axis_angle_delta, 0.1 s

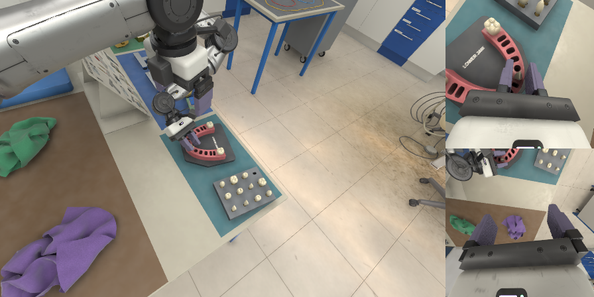R 519 39 400, 2 11 -99, 100 8 3, 94. L 456 131 69, 80 4 -60, 5 -100 0, 25. Base. Camera 761 -172 676, -29 50 -82, 75 65 13

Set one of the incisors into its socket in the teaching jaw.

left position: 0.0 0.0 0.0; gripper: 0.0
